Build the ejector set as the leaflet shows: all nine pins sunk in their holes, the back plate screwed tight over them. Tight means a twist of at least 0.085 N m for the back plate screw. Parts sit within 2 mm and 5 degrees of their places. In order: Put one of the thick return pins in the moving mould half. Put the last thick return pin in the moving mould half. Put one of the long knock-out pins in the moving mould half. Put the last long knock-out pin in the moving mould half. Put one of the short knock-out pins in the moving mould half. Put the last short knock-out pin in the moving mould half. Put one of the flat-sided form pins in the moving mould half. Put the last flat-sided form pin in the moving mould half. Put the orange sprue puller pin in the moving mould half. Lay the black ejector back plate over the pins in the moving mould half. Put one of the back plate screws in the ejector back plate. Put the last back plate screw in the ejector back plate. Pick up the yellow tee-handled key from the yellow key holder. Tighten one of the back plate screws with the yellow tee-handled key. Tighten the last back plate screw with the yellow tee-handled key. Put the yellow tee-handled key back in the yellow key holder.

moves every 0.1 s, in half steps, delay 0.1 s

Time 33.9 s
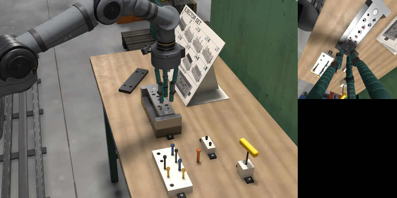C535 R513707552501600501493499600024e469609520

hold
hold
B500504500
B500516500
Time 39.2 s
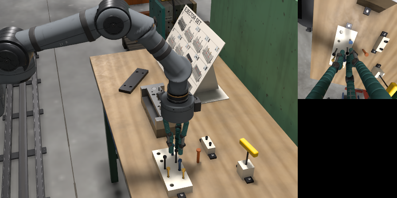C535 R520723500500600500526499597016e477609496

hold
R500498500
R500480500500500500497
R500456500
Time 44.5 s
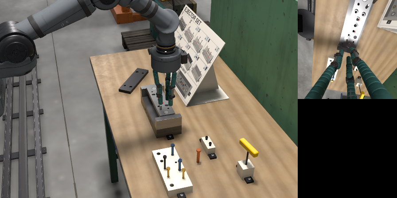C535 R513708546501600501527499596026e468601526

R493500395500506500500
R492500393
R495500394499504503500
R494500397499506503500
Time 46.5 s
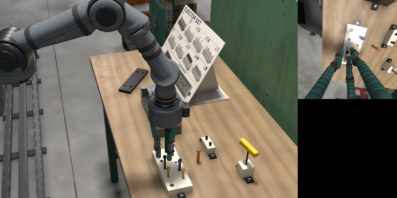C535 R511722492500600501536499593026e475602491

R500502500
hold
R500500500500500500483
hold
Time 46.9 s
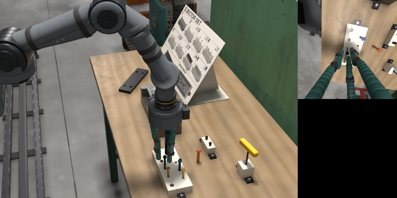C535 R511723492501600501536499593026e475603491

hold
hold
hold
hold
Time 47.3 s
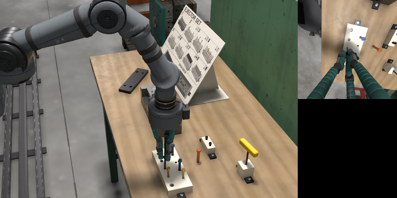C535 R511723492501600501536499593012e475602491

R500496500500500500497
R500478500500500500497
R500454500
R500424500
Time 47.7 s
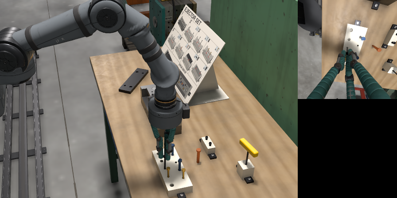C535 R511721492501600501536499593011e474601491

R501404502500502500500
R499400512500506500500
R500408529500508500500
R498438563499510503500
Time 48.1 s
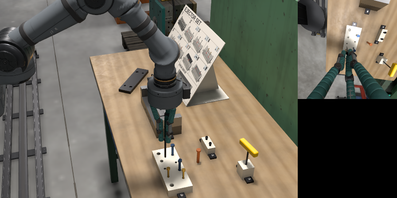C535 R511702493502600501538499592011e467588492

R499474593499510503500
R499494608498508501500
R498500609500508500500
R496500605500510500500
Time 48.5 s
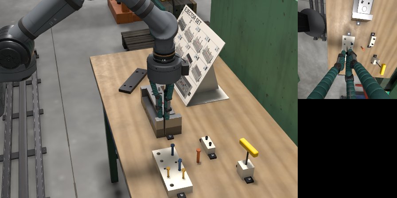C535 R511693511501600500545499590011e464584503

R498500605500510500500
R499500606500508500500
R499500606500508500500
R498500605502508499500
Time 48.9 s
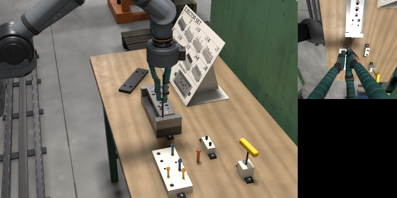C535 R510693534501600500551500586011e463587519

R498500605502508499500
R498500605502510499500
R499502606500510500500
R500502604499508498500
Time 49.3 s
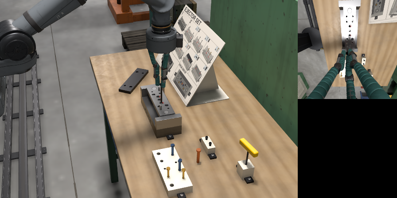C535 R509693558500600501557499582011e462594534

R499502602501508497500
R499510584502508499500
R499520564502506499500
R502528539
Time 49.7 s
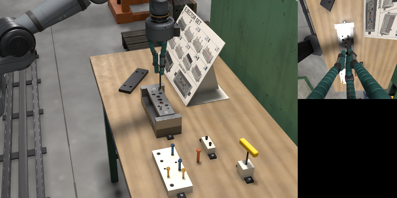C535 R509694577501600500561499579011e461606547

R503528516
R503520503
hold
hold
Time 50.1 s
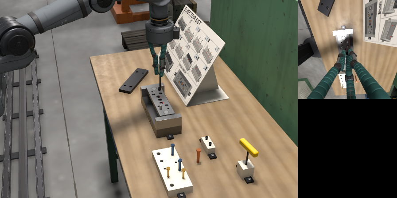C535 R509700584501600500563499578011e461613551

hold
R501512497500502500500
R500524496
R500528496500500500500
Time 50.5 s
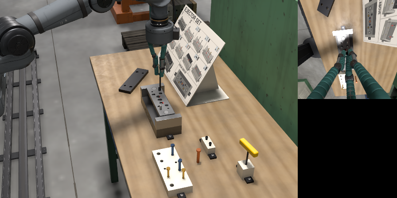C535 R509701584501600501563499577011e461613551

R501528497
R500536500
R500544500
R501550502
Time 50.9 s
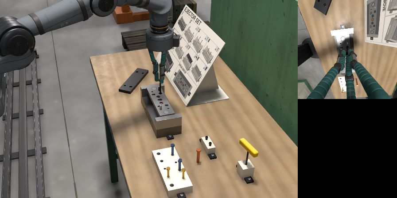C535 R509708583501600501563499577011e462617551

R500552500
R500542500
R498528501
R498512501
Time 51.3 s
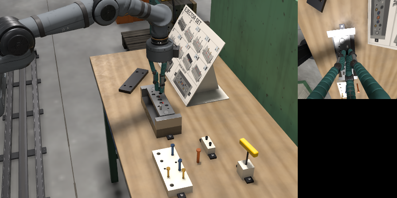C535 R509718584501600501563499577011e463625552

hold
hold
R500500500500500500507
hold
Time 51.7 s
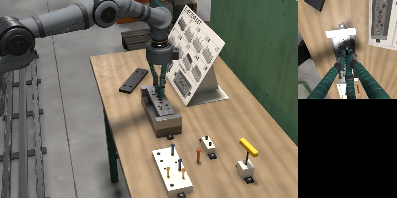C535 R509720584501600501563499577011e463625552

hold
hold
R500496500
R500478500
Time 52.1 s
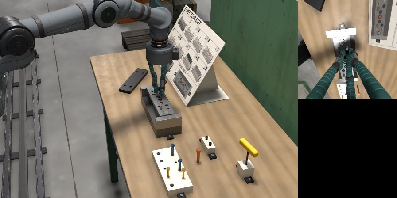C535 R509720584501600501563499577018e463626552

R500458496500498500508
R502446471500494500500
R502448442500492500500
R504466414499490503500
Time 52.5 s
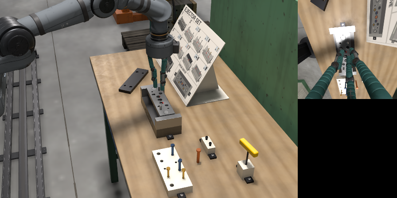C535 R509711580502600501561498579026e463617550

R502490400499488503500e517448433
R504500395501488502500
R504500395501490502500
R503500397498490501500
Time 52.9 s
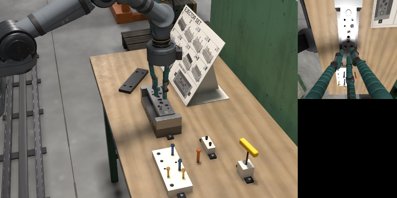C535 R510708561501600501555498584026e465603536

R501500398498488501500
R503500397498488501500
R504500395501490502500
R505500396501490502500
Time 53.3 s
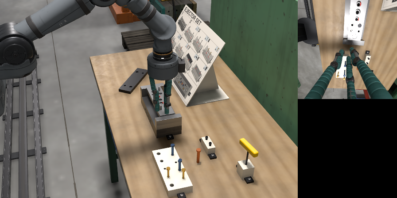C535 R511708535502600501546499589026e468596521

R504500395498488501500
R504498399498488501500
R505500396500490500500
R503500397500490500500
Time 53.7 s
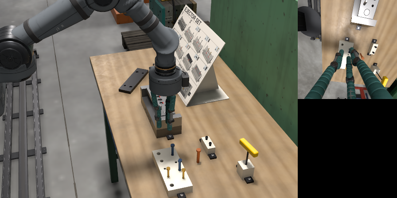C535 R512708512501600501538499592026e470593505

R505500396500490500500
R505508401500490500500
R505518410498490501500
R502538442498490501500
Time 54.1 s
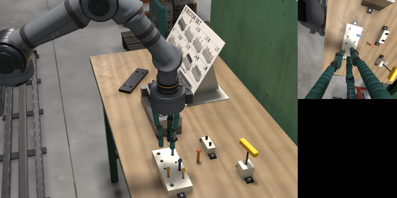C535 R513709492501600501532498595026e471593489

R500554471500492500500
R500550491500494500500
R502536499
R501520502
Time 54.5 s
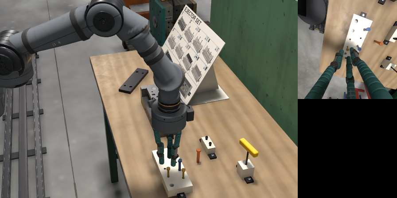C535 R513719483500600501526499597026e474601483

hold
R498502501
hold
hold
hold
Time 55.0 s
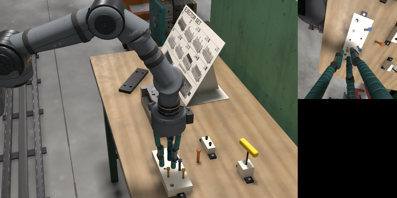C535 R513721483501600501526499597026e475603484

R500514500
R500526500
R500528500
R500520500
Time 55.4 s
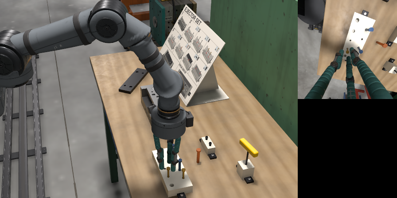C535 R513724483501600501526499597026e476605484

R500510500
hold
hold
R500500500500500500483
hold
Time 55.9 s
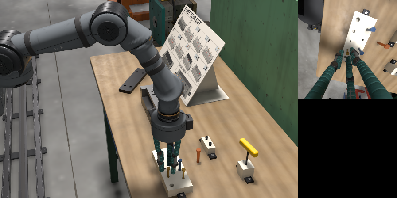C535 R513727483501600501526499597026e476607484

hold
hold
hold
hold
